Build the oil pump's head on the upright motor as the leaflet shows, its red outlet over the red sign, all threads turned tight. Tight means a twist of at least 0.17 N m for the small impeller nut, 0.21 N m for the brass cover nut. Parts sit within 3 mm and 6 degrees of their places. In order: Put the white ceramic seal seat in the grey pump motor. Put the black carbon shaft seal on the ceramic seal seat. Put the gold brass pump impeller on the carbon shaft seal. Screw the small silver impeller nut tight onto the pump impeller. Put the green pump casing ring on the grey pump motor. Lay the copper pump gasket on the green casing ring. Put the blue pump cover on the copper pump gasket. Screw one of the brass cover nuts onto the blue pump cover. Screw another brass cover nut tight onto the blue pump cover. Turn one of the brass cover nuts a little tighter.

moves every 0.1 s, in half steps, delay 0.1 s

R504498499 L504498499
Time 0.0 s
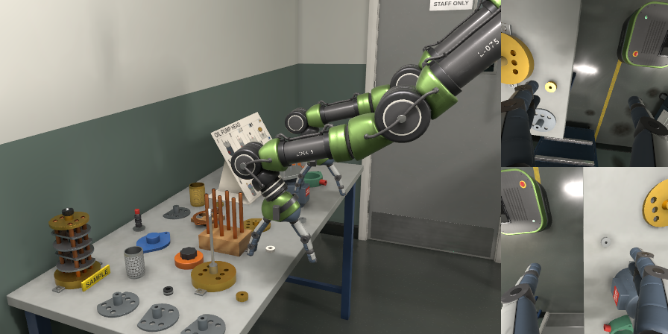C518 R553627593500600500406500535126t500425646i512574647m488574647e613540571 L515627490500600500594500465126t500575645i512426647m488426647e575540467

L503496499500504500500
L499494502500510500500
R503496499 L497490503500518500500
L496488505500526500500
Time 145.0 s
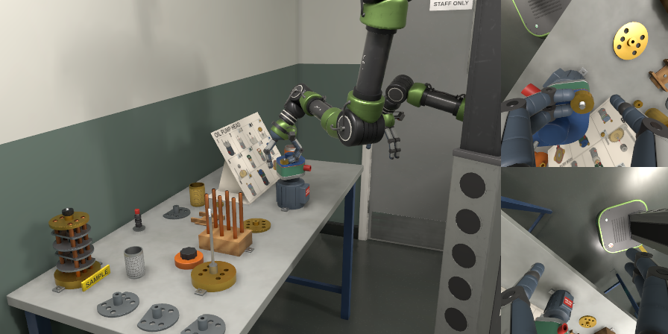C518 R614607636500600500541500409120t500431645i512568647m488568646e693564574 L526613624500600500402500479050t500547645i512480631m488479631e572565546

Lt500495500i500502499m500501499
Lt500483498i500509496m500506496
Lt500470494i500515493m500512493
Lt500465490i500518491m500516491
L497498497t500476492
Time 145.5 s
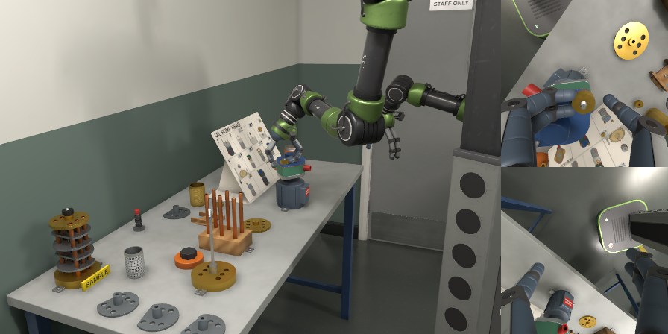C518 R614607636500600500541500409120t500431645i512568647m488568646e693564574 L527613624500600500402500479032t500531644i512481630m488482630e572565546

Lt500486492i500518491m500516492
L497500497
hold
hold
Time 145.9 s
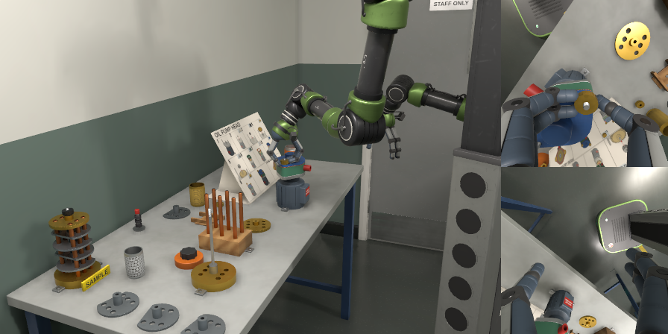C518 R614607636499600500541500409120t500431645i512568647m488568646e693564574 L527613624500600500402500479020t500522641i512484629m488485629e572565546

L495498496i500515492m500513493
Lt500485494i500515493
L491496495t500491496i500512494m500510495
L489494494t500497499i500509497m500507497
L487494494t500503501i500506498m500504499
L489494494t500507501i500505498m500503498
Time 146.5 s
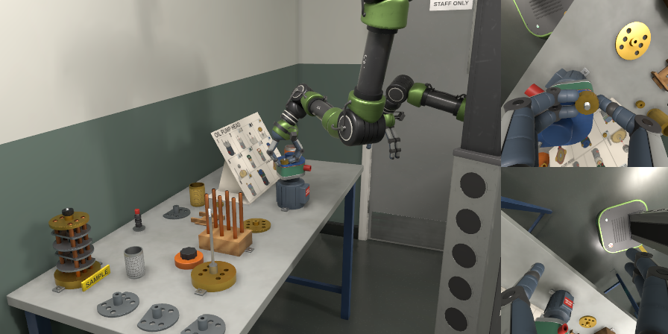C518 R614608636499600500541500409120t500431645i512568647m488568646e693564574 L527613624500600500402500479022t500524641i512484630m488485629e572565546

L489494494t500508501i500504498m500502498
Lt500515500i500493500m500491500
Lt500500488i500486499m500485500
Li500486499m500485500
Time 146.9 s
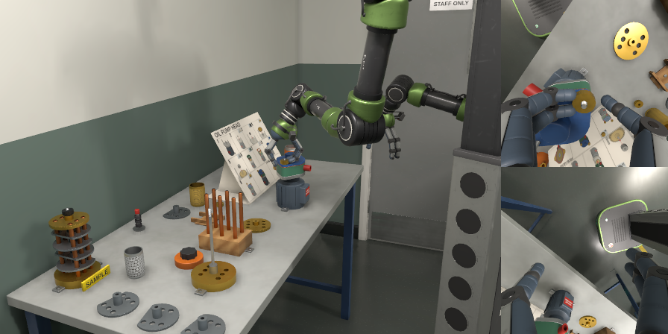C518 R614608636499600500541500409120t500431645i512568647m488568646e693564574 L526613624500600500402500479038t500535641i512479631m488480630e572565546

Li500491499m500491500
Li500499500m500499500
Lt500494499i500504500m500505500
L504502501m500505500
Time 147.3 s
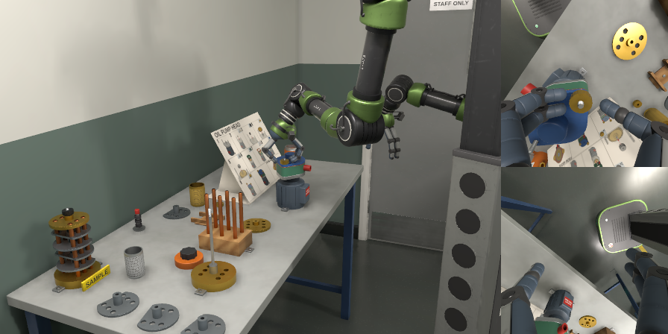C518 R613607636500600500541500409120t500431645i512568647m488568646e693564574 L526613623500600500402500479042t500529630i512470630m488469631e572565546

L504504501t500495500i500505501m500505500
Lt500495500i500504500m500505500
Lt500495500i500505500m500505500
Lt500495500i500505500m500505500
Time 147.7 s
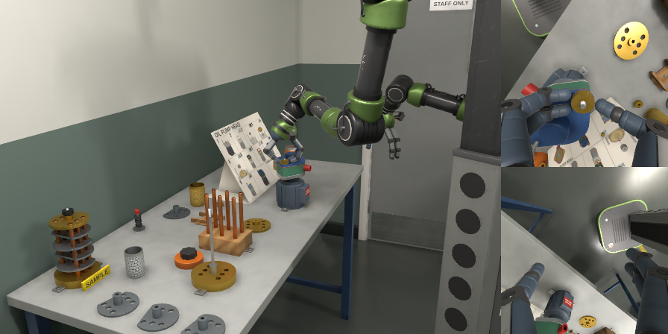C518 R613607636500600500541500409120t500431645i512568647m488568646e693564574 L526613624500600500402500479029t500522630i512475630m488476630e572565546

L503498499t500495500i500505500m500505500
Lt500501500i500505500m500505500
Lt500501499i500499500m500505500
Lt500498499i500501500m500500499
Lt500488494i500506497m500505497
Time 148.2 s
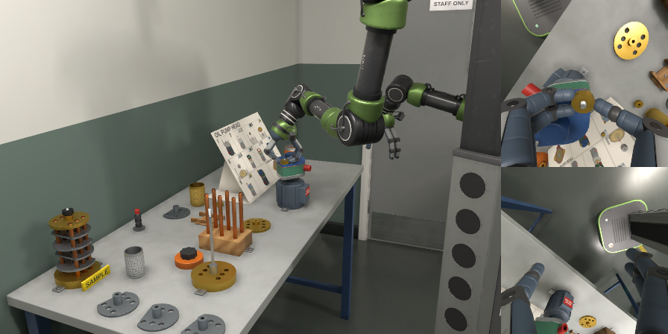C518 R613607636500600500541500409120t500431645i512568647m488568646e693564574 L526613624500600500402500479023t500521630i512479631m488482631e572565546

Lt500481489i500512494m500510494
L501500498500502500500m500510495
L503498499500512500500t500482488i500514493m500512494
L503498499499524502500t500484490i500513494
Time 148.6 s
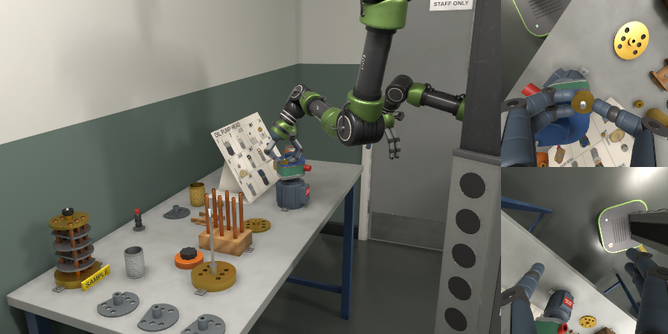C518 R613607636500600500541500409120t500431645i512568647m488568646e693564574 L526613624500600500402500480020t500518629i512479630m488481630e572565546

L503498499499532502500
L503498499499536502500t500482488i500515492m500513493
L503498499499536502500t500480486i500517491m500515492
L503498499501536503500t500478484i500518490m500517491
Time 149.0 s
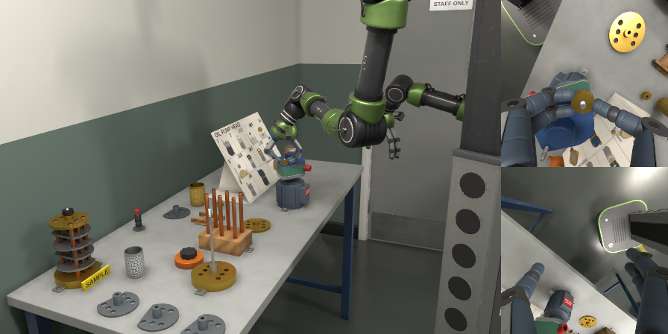C518 R613607636500600500541500409120t500431645i512568647m488568646e693564574 L526613624500600500400500499020t500517629i512479630m488481630e573565544

L501498498501536503500
L501498498501536503500
L501498498499536502500t500481487i500517491m500515492
L503498499499536502500t500479485i500519490m500517491
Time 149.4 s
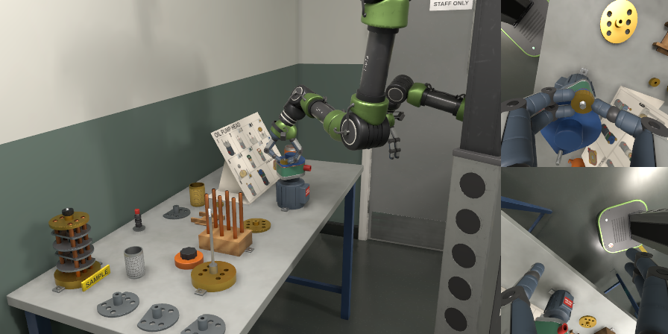C518 R614607636500600500541500409120t500431645i512568647m488568646e693564574 L526613624500600500402500521020t500517629i512479630m488481630e574566541

L501498498501536503500t500482488i500516492m500514493
L501498498501536503500t500485491i500514494m500512495
L501498498501536503500i500514493
L501498498501536503500t500482489i500515492m500514493
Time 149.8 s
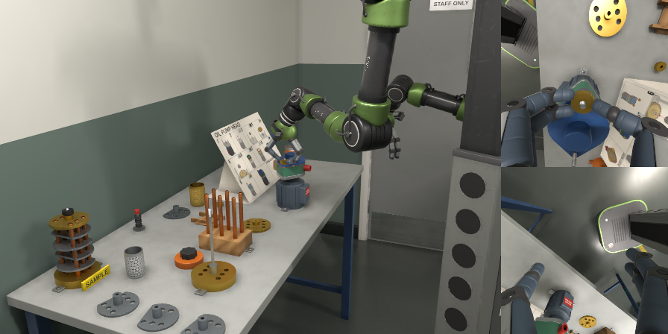C518 R613607636500600500541500409120t500431645i512568647m488568646e693564574 L526613624500600500409500542020t500517629i512479631m488481630e575567538

L501498498501536503500t500485491i500514493m500512494
L501498498502534501500
L501498498502534501500t500484490m500513494
L501498498502536501500i500515492
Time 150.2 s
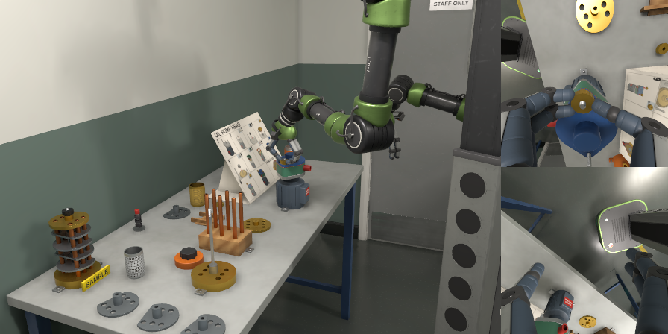C518 R614607636500600500541500409120t500431645i512568647m488568646e693564574 L526613624500600500420500560020t500517629i512479631m488481630e575567536

L501498498501536503500t500482488i500516491m500515492
L501498498501534503500t500480486i500518490m500516491
L501498498501524503500t500479486i500519490m500517491
hold
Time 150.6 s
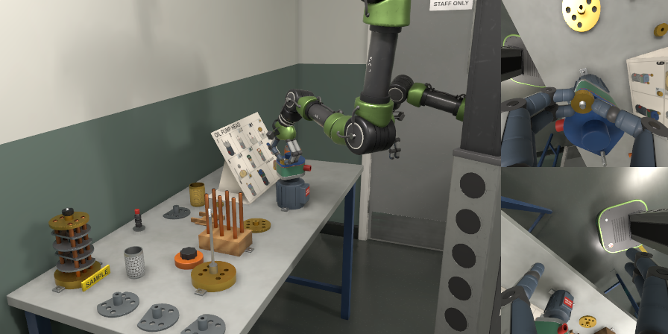C518 R614607636500600500541500409120t500431645i512568647m488568646e693564574 L527613624500600500434500576020t500517629i512479631m488481630e575567534

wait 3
Lt500489494i500510495m500509496
L499496497t500500501i500501500m500501500
Lt500501500i500499500m500499500
L497494495502496501500t500503500i500497500m500497500
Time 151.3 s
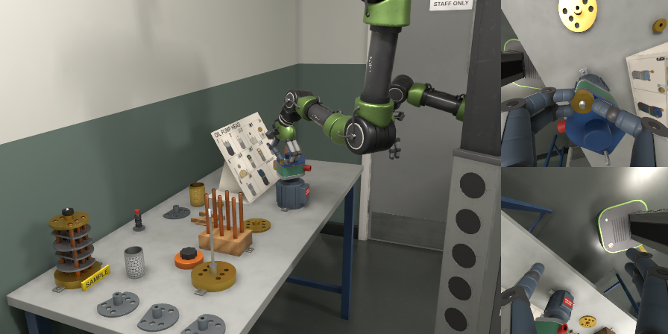C518 R614607636500600500541500409120t500431645i512568647m488568646e693564574 L527613624500600500437500578021t500518629i512479631m488481630e575567534

L499496496500470500500t500504499i500496500m500496500
L499496496500440500500t500509500i500492500m500492500
L501498498500420500500t500508500i500495500m500492500
L501498498500412500500t500506500m500495500
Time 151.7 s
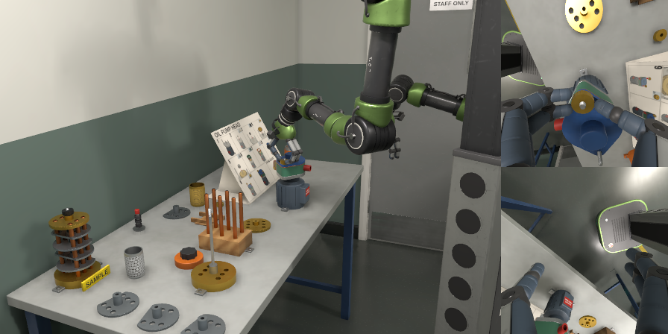C518 R613607636500600500541500409120t500431645i512568647m488568646e693564574 L526613624500600500425500567031t500523629i512474631m488476631e575567534

L502500501502412501500m500499500
L502498501502410501500
L500498500500410500500
L500498500500416500500
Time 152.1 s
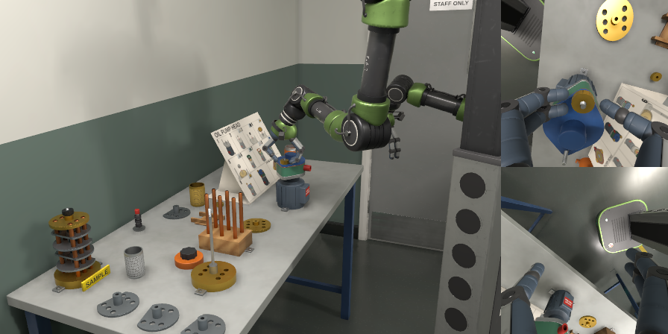C518 R613607636500600500541500409120t500431645i512568647m488568646e693564574 L526613624500600500402500519040t500529629i512472631m488472631e574566540

L500498500499442502500
L501498498499470502500
hold
hold
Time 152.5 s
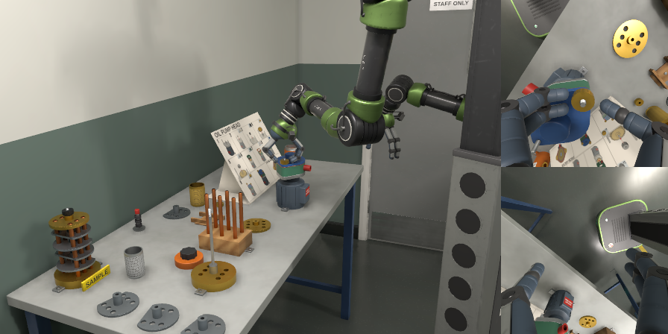C518 R613608636500600500541500409120t500431645i512568647m488568646e693564574 L526613624499600500402499480040t500529629i512472631m488472631e572565546

hold
L499502497t500496500i500505500m500504500
Lt500495500m500505500
L498502499i500505500m500505500
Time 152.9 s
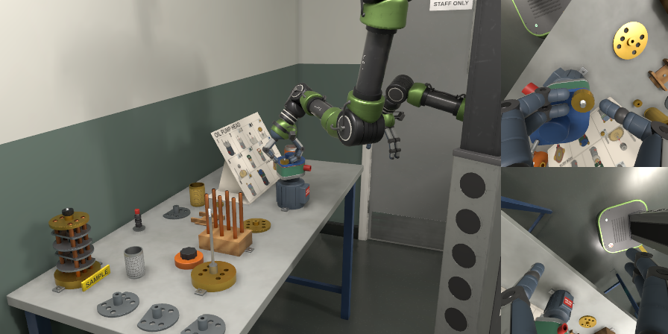C518 R614607636500600500541500409120t500431645i512568647m488568646e693564574 L526613624499600500402499479036t500527629i512474631m488474631e572565546

Lt500495500i500505500m500505500
L501500498t500495500i500505500m500505500
Lt500495500i500505500m500505500
Lt500495500i500500499m500505500
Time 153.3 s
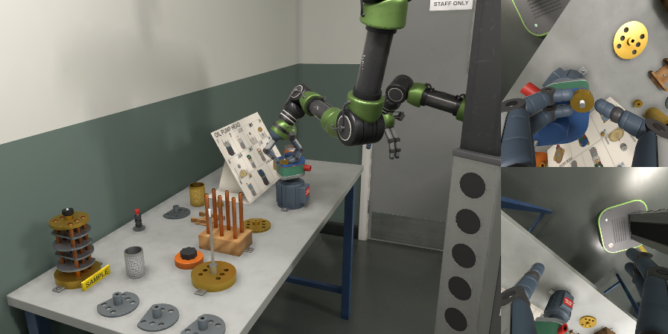C518 R614607636500600500541500409120t500431645i512568647m488568646e693564574 L526613624499600500402499479025t500521629i512478631m488480631e572565547

Lt500495500m500505500
Lt500496498i500505498m500503498
Lt500489492i500512495m500509495
Lt500485489i500515493m500513492
L501498498500502500500t500484489i500516493m500515492
L499498497500512500500t500483489i500517493m500515492
